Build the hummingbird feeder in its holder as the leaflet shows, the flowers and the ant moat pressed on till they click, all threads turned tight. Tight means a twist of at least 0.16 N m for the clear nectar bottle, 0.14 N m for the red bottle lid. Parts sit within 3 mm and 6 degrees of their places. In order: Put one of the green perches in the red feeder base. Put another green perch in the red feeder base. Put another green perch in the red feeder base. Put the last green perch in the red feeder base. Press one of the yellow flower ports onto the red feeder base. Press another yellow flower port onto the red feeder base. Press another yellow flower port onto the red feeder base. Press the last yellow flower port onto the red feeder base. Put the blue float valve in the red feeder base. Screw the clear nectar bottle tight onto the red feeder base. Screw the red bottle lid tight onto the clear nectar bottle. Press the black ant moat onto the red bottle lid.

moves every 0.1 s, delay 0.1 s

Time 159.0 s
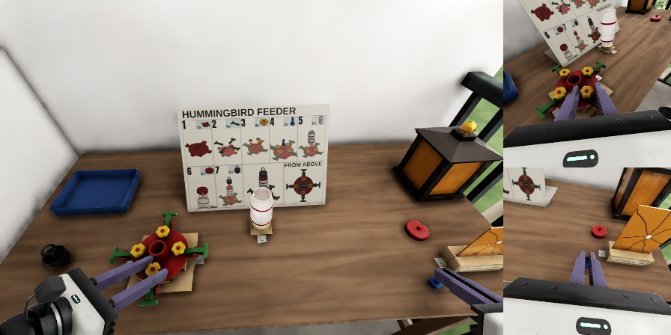C544 R610635302496563578600500506010e588592179 L450629303548556567581500442040e374568201 E496544

L489480493500501500500e494477491
L486479494500502501500e491469495
L485479496500502501500e492467496
L484481498500502500500e498477491
L483484499500502500500e504492483
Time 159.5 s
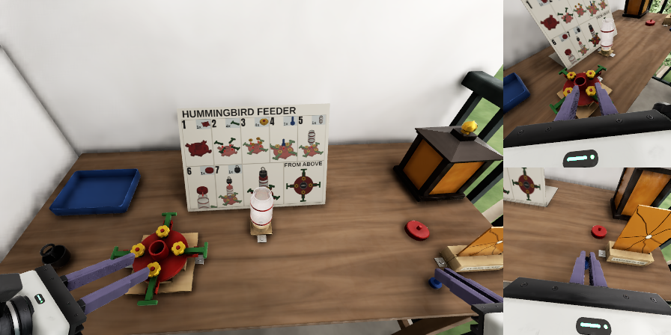C544 R610635302496563578600500506010e588592179 L443619300550557565580500440040e370554198 E496544

L482486499500502500500e509504480
L484486499500502500500e510509479
R500497500 L480489499500503500500e511513479
R500487500 L468498498500504500500e517525480
R494478502500499500500 L460507497500506500500e521538484
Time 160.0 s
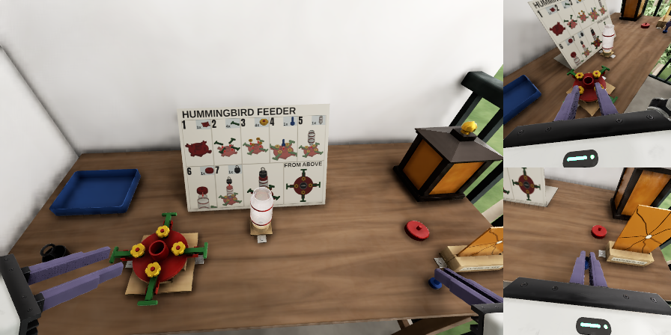C544 R610634302496563578600500506010e588592179 L433611299552558563577500436040e374555188 E496544

R477477506500495500500 L462519497501506500500e521542494
R461482511500491500500 L469528498500505500500e514532502
R451489514500489500500 L477526498500504500500
R448493514500488501500 L484517498500503501500
R447494514500488501500 L492508499
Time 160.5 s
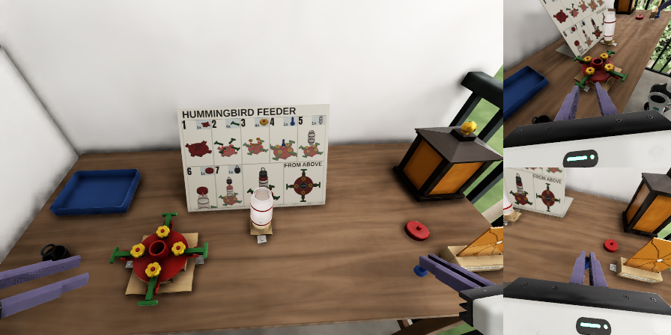C544 R595625306487563576599499517010e590593182 L415621298559556558570500429040e383572185 E496544

R447495514500488500500
R448495513500488500500
R448495513500487501500
R447495512500487501500
R447495512500488500500
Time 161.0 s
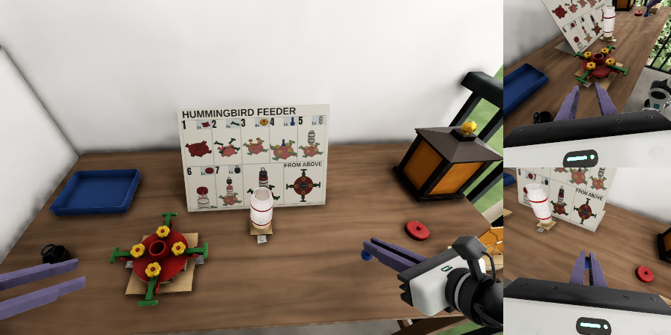C544 R566622314470563572592500539010e592601194 L413623298559557557569500428040e383573185 E496544

R447494511500488500500
R447494509500487501500
R447495508500487501500
R447494507500487500500
R446494505499487500500
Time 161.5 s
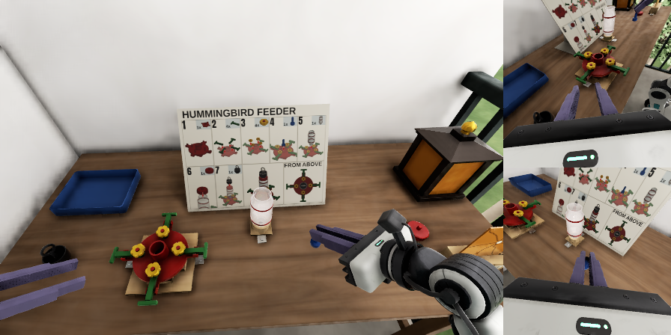C544 R536619320454563563580500560010e589609214 L413623298559557557570500428040e383573185 E496544

R446494503499486501500e481509537
R447494502500486501500e479507534
R446494500500486501500e479505533
R446494498500486500500e477502533
R447493497500486500500e476500531
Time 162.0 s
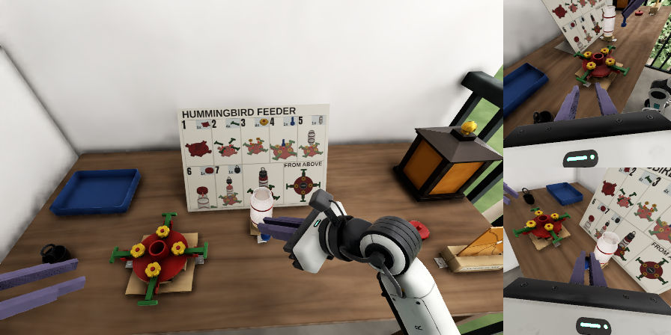C544 R506615321439563548562500578010e578613234 L413623298559557557570500428040e383573185 E496544

R447493495500486500500e475498529
R447493493500486501500e475497528
R447494492500486501500e474495527
R448494492500485500500e472492526
R448493491500485500500e470490525
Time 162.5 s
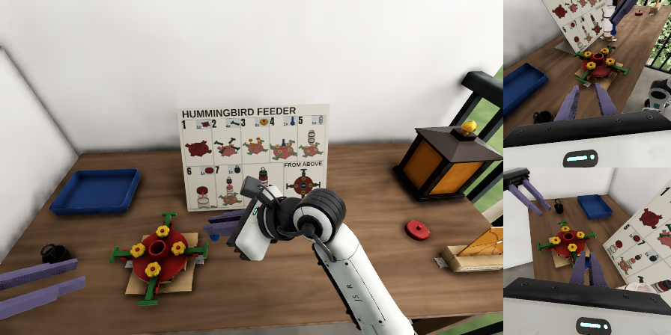C544 R475612318429563530539500592010e564612251 L413623298559557557570500428040e383573185 E496544

R448493491500486501500e470488523
R450496492500486501500e471487521
R457501493500488501500e475488516
R475511496500493501500e488495504
R491517499e498502496
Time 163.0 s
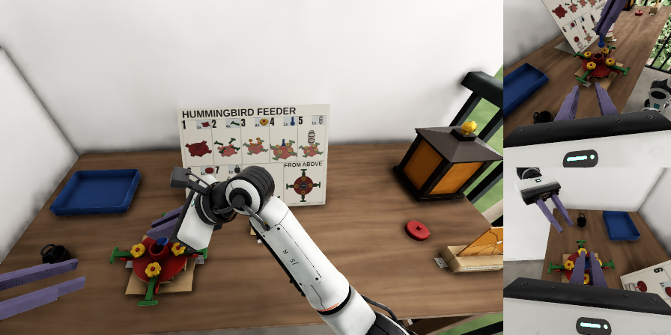C544 R448610313423563509512500599010e548605264 L413623298559557557570500428040e383573185 E496544

R499512500 L500500500
hold
hold
hold
hold
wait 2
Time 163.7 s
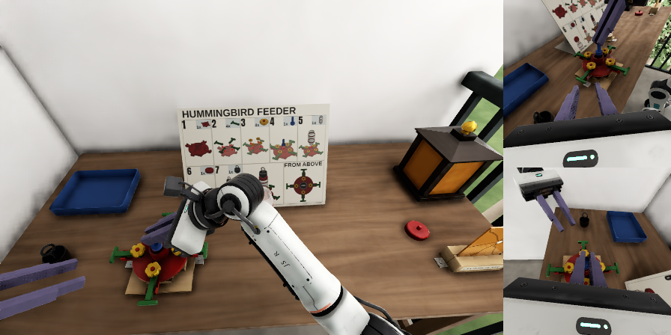C544 R445614313423563508511500599010e547606262 L413623298559557557570500428040e383573185 E496544

R499506501
R498512501500500499500
R498515500
R499515500
R500514500
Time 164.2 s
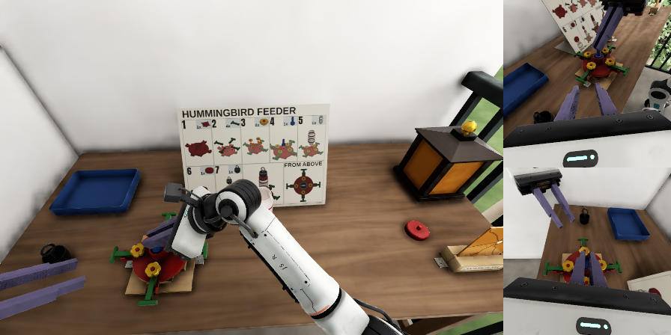C544 R445620313423564508511500599010e548606262 L413623298559557557570500428040e383573185 E496544

R500513500
R500508500
hold
R501501500
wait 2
R500501500500500500516 L506497510500498500503
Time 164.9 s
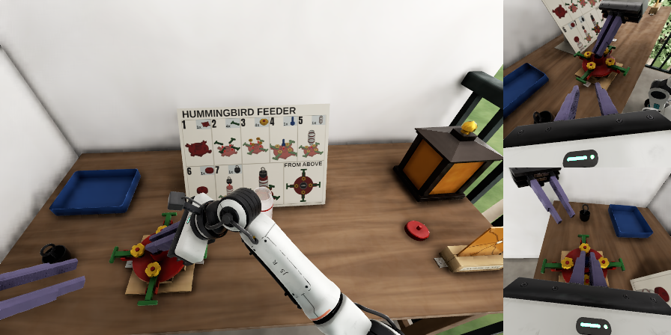C544 R445624313423563508511500599010e549607260 L413623298559557557569500428040e383573186 E496544

L513493522500495500505
L520488534500493500500
L524486541499492500509
L525485542500491500500
L524485539500491500503
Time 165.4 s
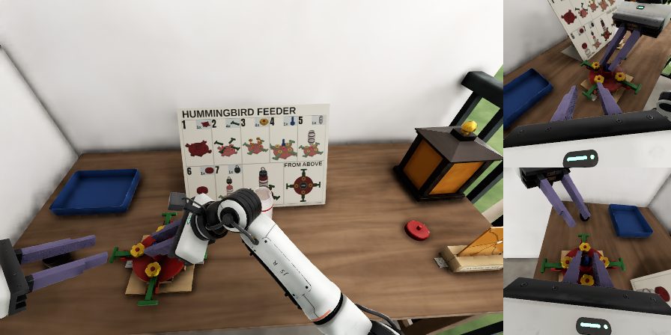C544 R445624313423563508511500599026e549607260 L421618312553558562576500435049e376569196 E496544

R503495500 L522486535500492500500e488489541
R507490499 L519488532500493500500e503519530
R509486499 L518488532501493500503e516541526
R521488497 L521487536500493500500e523548533
R537493495500499501500e525507491 L526486541500491500504e529546545
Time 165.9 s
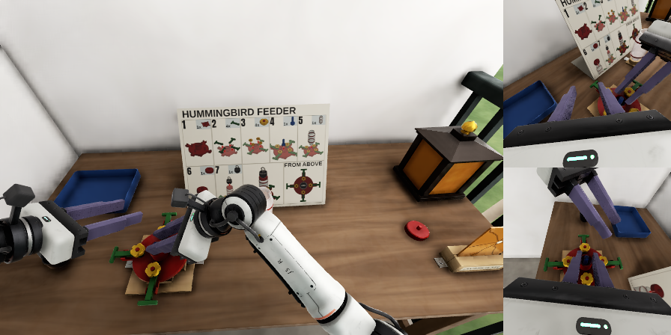C544 R447620313423563508511500599026e550607261 L433611331543558569585500447055e373572216 E496544

R547499493e533509485 L530485543499490501500e535540553
R549501492500500502500e538508482 L531485541498489501505e540531558
R550503492e540506480 L533486538496487502500
R551504492500500501500e539503480 L536487534494486503504
R551505492500499501500e539501479 L538489528492486503500
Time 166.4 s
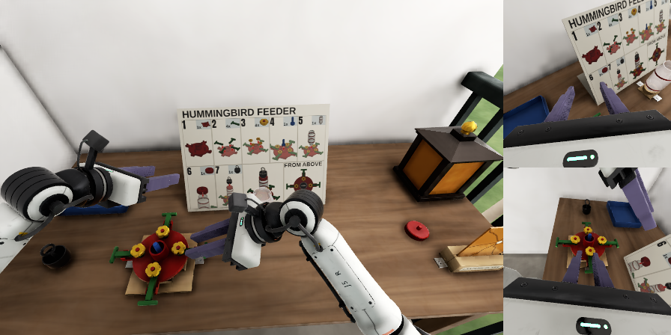C544 R472619310422561509511500599026e569611252 L449604354528562574594500465064e394592246 E496544

R550505492500499502500e539498478 L538492519489486502504e549492557
R550504492e538495476 L537494510488486502500e540480551
R550504492500500501500e536492476 L535497502487487502504e533472545
R549504492500500501500e534490475 L532500496486487501500e530470538
R548504492500500501500e531489475 L531502491486488501503e529471532
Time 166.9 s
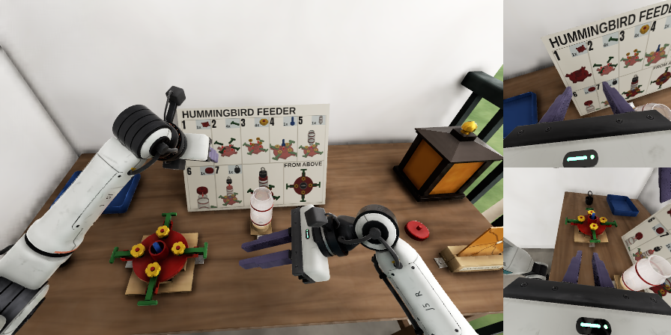C544 R501621305420559509510499599026e590610239 L470600363506577563600500491076e418585276 E496544

R541504493499500501500e525490480 L530503485485489500500e527472526
R531503495499500501500e517492485 L529504481484489499503e526473521
R518501498 L528504480484489498500e525475517
R506501499500499500500 L528504480485490497504e525477514
L529504480485490497500e524477511
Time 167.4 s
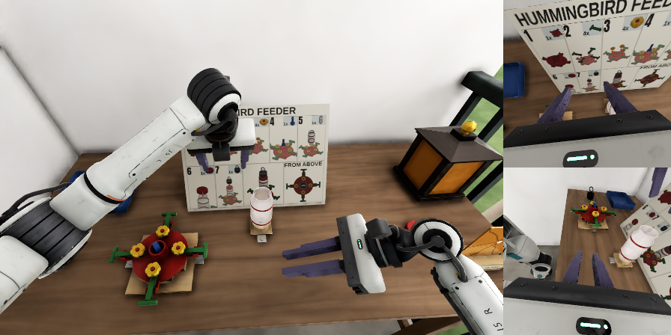C544 R520623302419557509511500599026e602605229 L487601355494592538599500514082e433570290 E496544

L530504479485489496503e524478509
L530504479485489495500e523481506
L529503479485490495500e522482505
L526502482488492495500e517486503
L520502487491493496500e512488502
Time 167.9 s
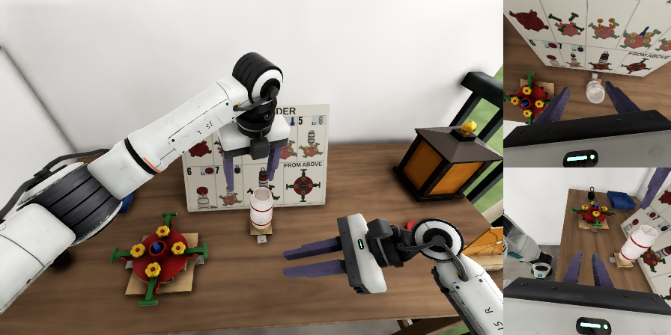C544 R520623302419557508510500599026e602605229 L503604343496600509594500534089e447558295 E496544

L512501493494496497500e506492501
hold
hold
hold
hold
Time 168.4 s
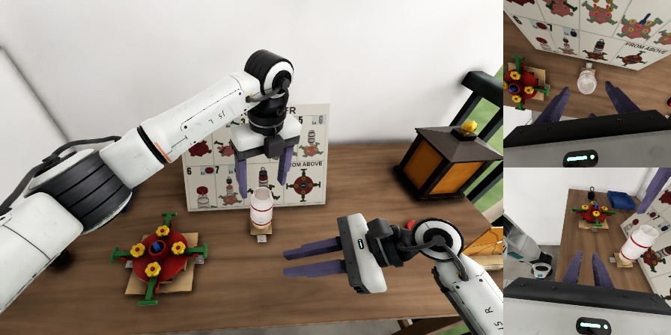C544 R520623302419557508510500599026e602605229 L509604339500600500592500540089e451554295 E496544

L500500500
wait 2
R512502504500500497504 L500511498500500500490e496502500
R526504509499500493511 L500522497500500500486e494506499
R539505514499500489500 L500530499e494510497
R548506516499500486519 L501534500500500500485
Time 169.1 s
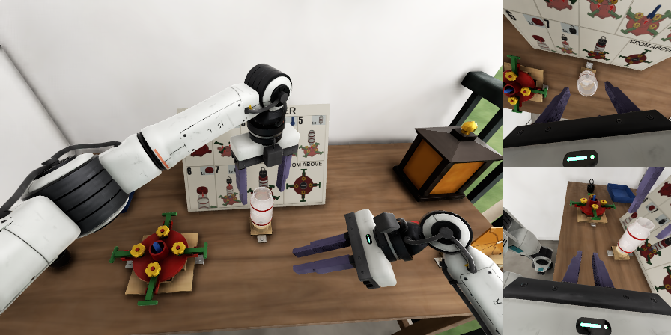C544 R528624305423563508510500600032e605603231 L509611339500600500592500540076e449556295 E496544

R553507518498501485500 L500532500
R554506518498501484507 L500525500
R553506518498500484500e517482518 L500514500
R553507518498500484508e513483518 L500504500501500500482
R554506518499500484500e513482517
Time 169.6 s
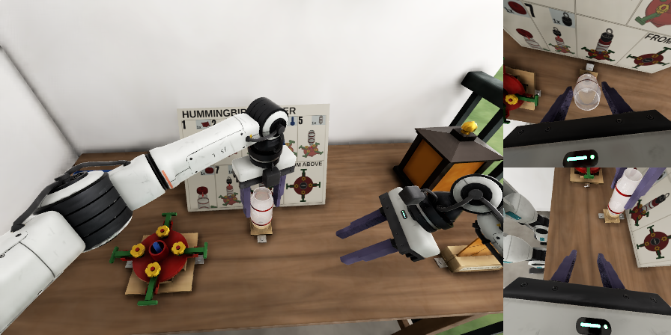C544 R557628315445583506511500599060e616593241 L509624339500600500592500540062e449562294 E496544

R555506518499500484507e512481516
R555506518498500484500e510482516
R554505518498500484508e508483516 L500500500499500500496
R554505518499500485500e506485516
R554505518499500485507e505486515 L500500500500500500500
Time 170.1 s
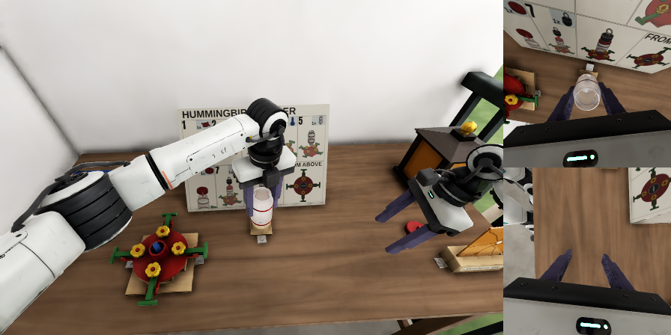C544 R588631325471596503511500599075e622583250 L509624339500600500592500540057e449562294 E496544

R554504518499500484500e502488516
R552503517499500484504 L500498500
R543503514499500487500 L500488500
R531502510499501491500 L498476499500499500500
R516501505500501495500 L485471498500495500500
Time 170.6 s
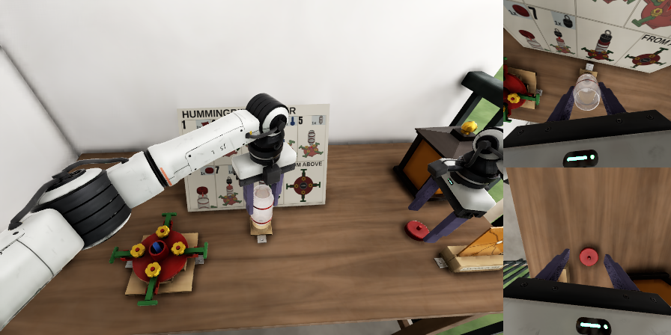C544 R615633333497600500511501599086e623576259 L509620338500600500592500540057e449561294 E496544

L470473497500491500500
L457482494500486500500e456494500
L449491493500483500500e446490497
R500500501 L446494490499482500500e445490493
L447493487498482500500e448488489
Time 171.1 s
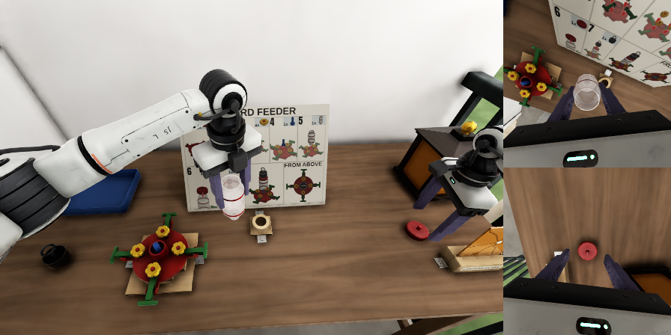C544 R618633334500600500511500599086e623575260 L488610336500600502579499561057e429556294 E496544

L449489483499481500500e450487485
L451486479499481500500e451484481
L455483474499481501500e456485479
L458481471499481501500e459487476
L460480470499481500500e460482473
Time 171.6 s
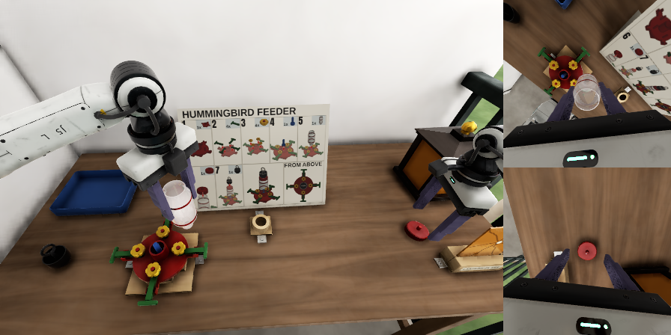C544 R618633335500600500511500599086e623575260 L461602324500600501553499585057e401549285 E496544

L463484471498483500500e463484471
L475499480498488500500
R500500500 L489513491499494500500
L497513497
hold
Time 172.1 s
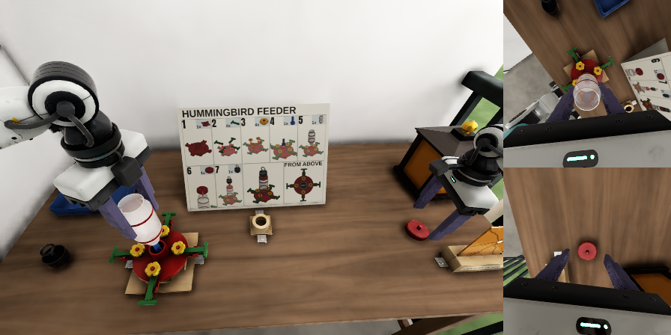C544 R618632334500600500511500599086e623575260 L447600313500600500532500595057e386545272 E496544

hold
L500500500
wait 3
L500506500
L500512500
L500514500
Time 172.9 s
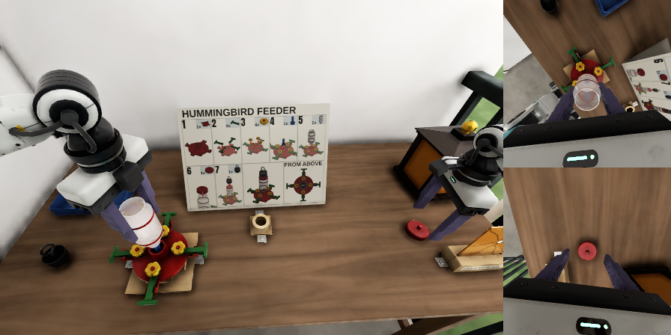C544 R618633334500600500511500599086e623575260 L447603313500600500532500595057e385546272 E496544

L500514500
L500513500
L500510500
L500506500
hold
